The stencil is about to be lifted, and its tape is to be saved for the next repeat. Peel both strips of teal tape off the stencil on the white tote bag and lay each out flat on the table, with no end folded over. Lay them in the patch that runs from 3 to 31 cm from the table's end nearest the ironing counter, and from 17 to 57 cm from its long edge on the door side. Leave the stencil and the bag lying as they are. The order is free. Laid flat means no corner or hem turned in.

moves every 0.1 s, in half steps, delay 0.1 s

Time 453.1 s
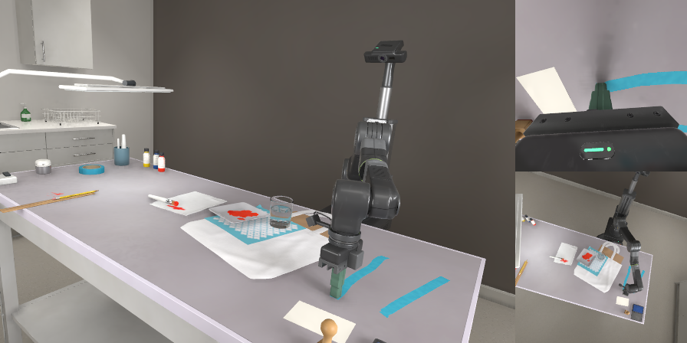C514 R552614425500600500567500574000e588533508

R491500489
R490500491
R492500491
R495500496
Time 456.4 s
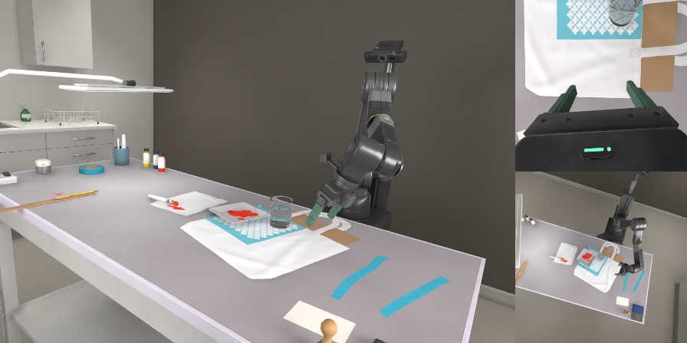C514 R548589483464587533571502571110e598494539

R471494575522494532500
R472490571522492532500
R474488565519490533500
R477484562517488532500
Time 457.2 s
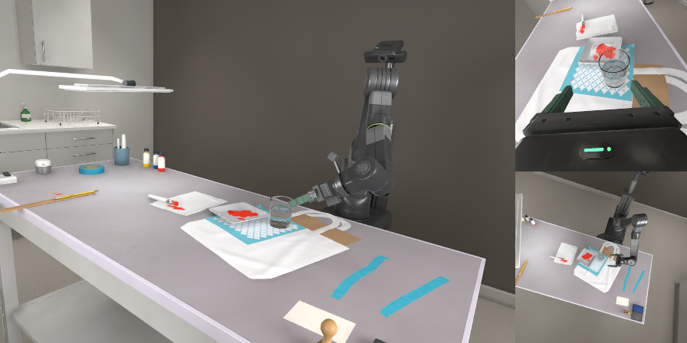C514 R538585510425549544555510583110e601489545

R495480543513476525500
R501482538513474525500
R506484535512472522500
R509486532513470521500
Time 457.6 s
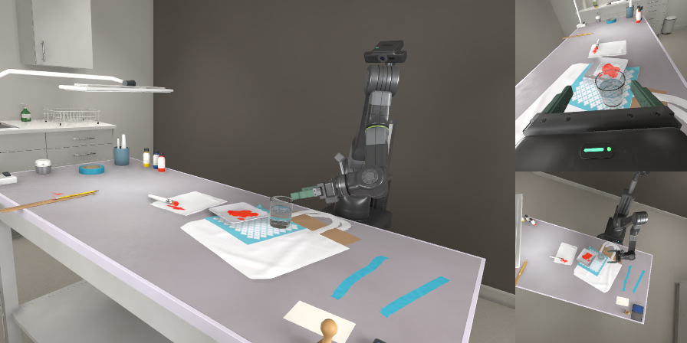C514 R538581518410530532536509593110e602487548

R513490531511470518500
R518494529510468516500
R523496526509466511500
R526504525510466509500
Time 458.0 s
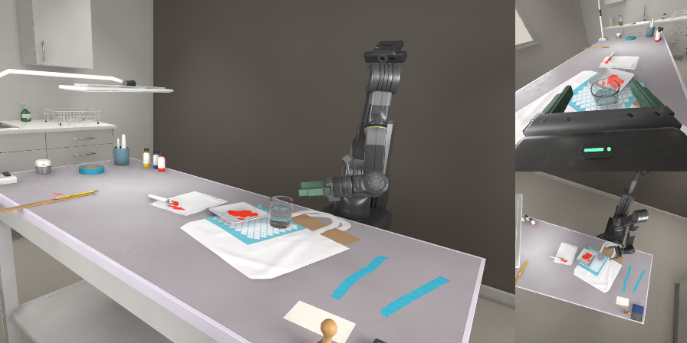C514 R541579524402516512512505599110e604485551

R514534521506472506500
R500564513505482504500
R490570505502492501500
R487558502
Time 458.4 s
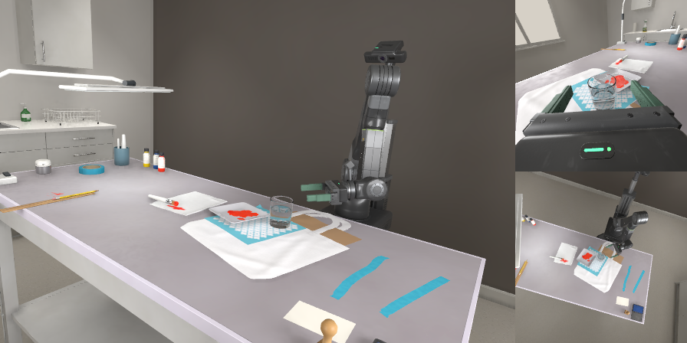C514 R544588528401512495494500600110e600493540

R491532502500500500500
hold
hold
hold
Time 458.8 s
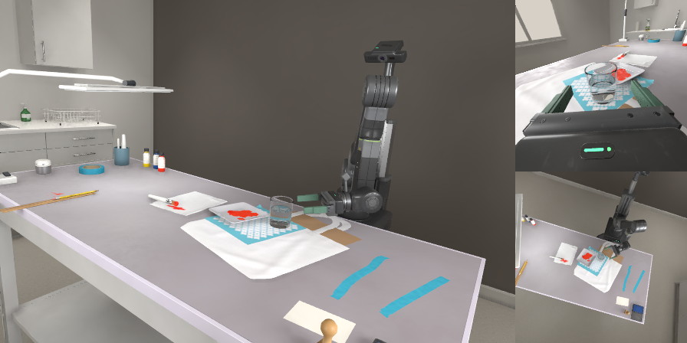C514 R542594528401512494494500600110e597497535

hold
hold
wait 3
R479502500
R459506498
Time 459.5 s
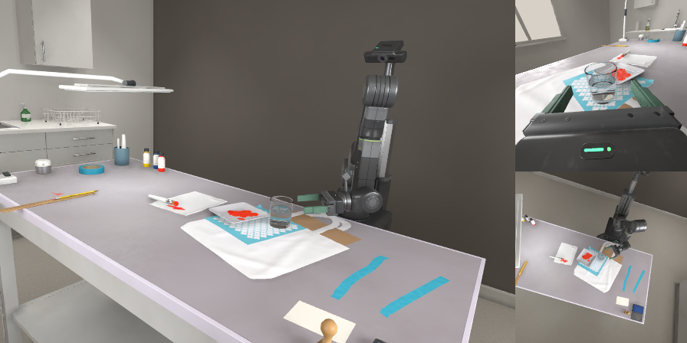C514 R541594527401512494494500600110e596497535

R446508498
R448508499
R449506497
R451506498
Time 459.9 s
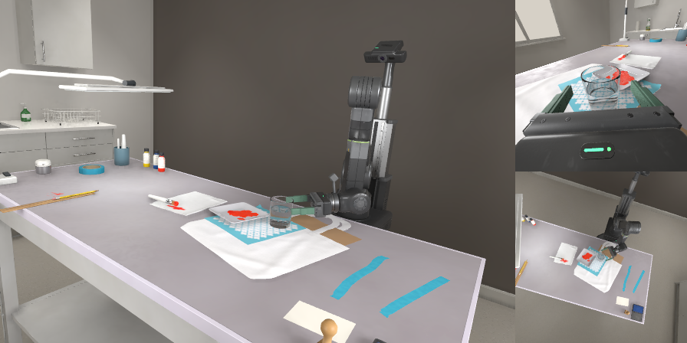C514 R530596527401512494494500600110e583499537

R454506499
R461506499
R477502499
R493500502
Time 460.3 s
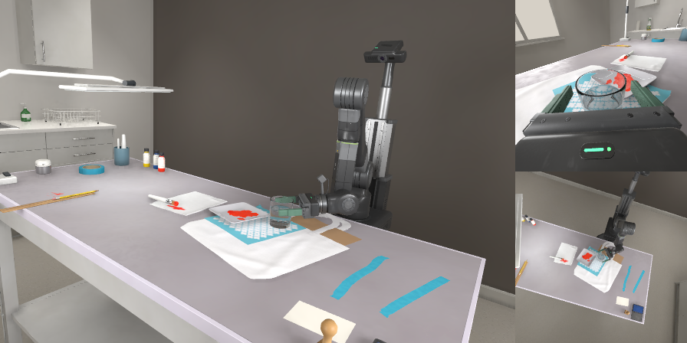C514 R521597526401512494494500600110e575500539

hold
hold
R502498501500500500460
R502498501500500500460
R501498502500500500460
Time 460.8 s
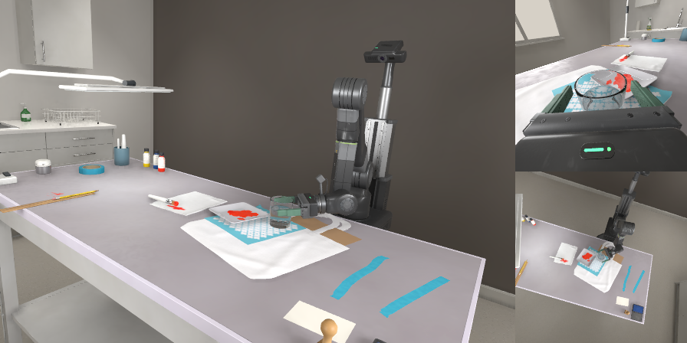C514 R522597526401512494494500600110e575500539

hold
R499500502500500500460
R500500500500500500490
R500500500500500500490
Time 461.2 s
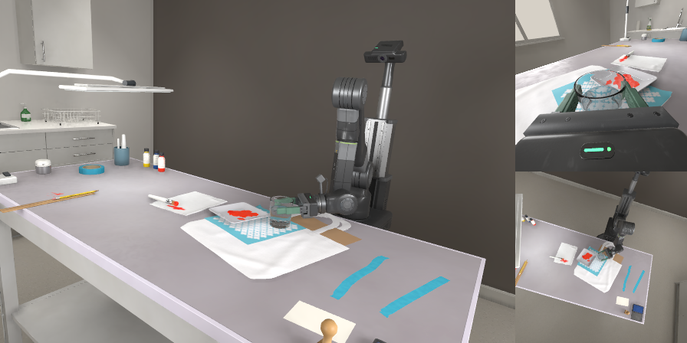C514 R521597526401512494494500600076e575500539

R500500500500500500490
hold
hold
R501500502
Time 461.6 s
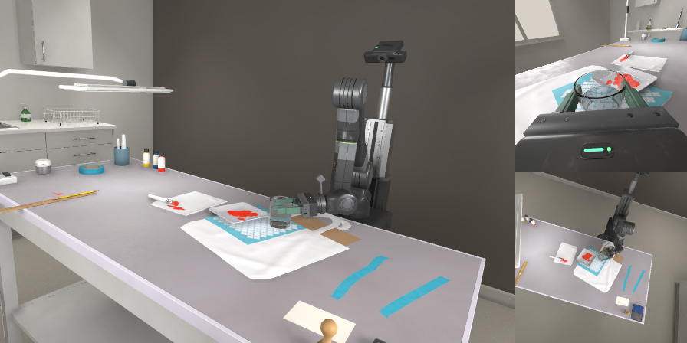C514 R521597526401512494494500600076e575500539

hold
hold
hold
R500488500
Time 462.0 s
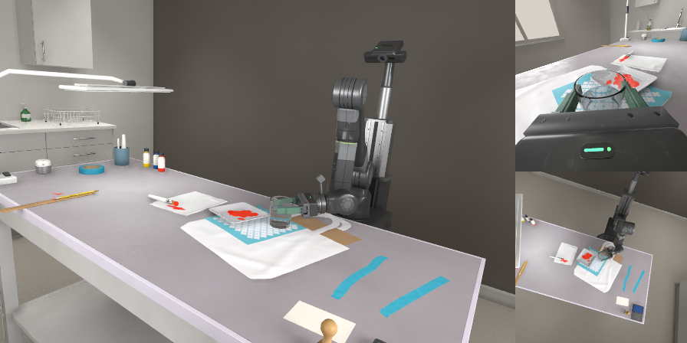C514 R522597526401512494494500600076e575500539

R500474500
R499458502
R498448506
R491448510
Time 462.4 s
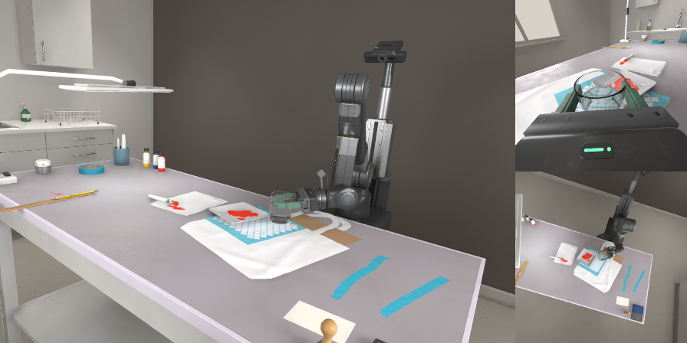C514 R521590526401513494494500600076e579493546

R481452513498500501500
R464462522
R450472533
R437484542500502500500
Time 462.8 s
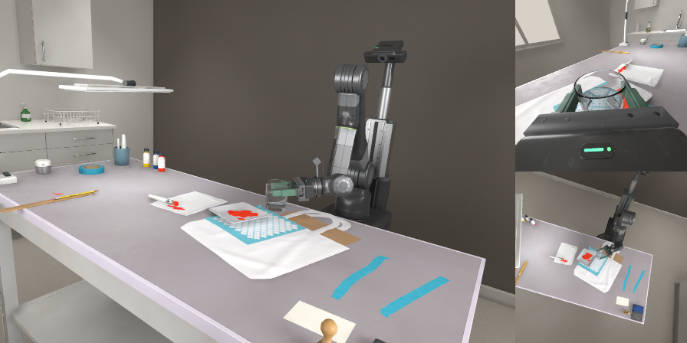C514 R515583530401512494494501600076e579488555

R430490546
R427492547
R427492549500502500500
R426492551
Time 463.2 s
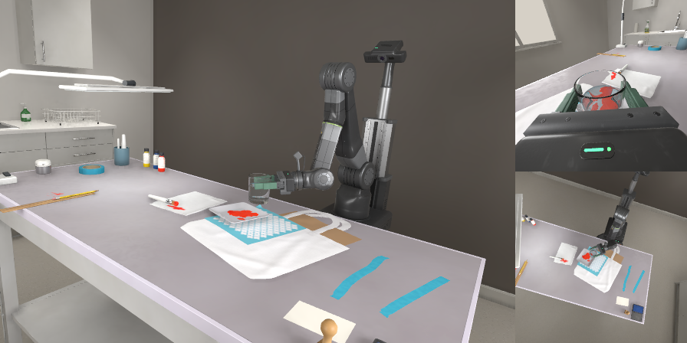C514 R498581541401512496496501600076e568487569

R426492551499504502500
R427492549
R427492549500502500500
R428492551500504500500
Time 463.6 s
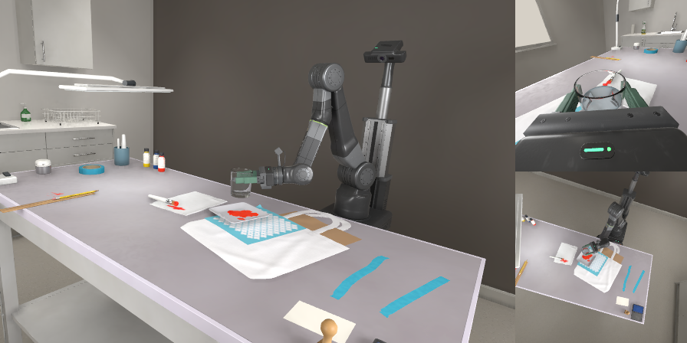C514 R482580552401512497497501600076e560487579

R430492552500506500500
R429494554500508500500
R431496556500508500500
R433496557500510500500
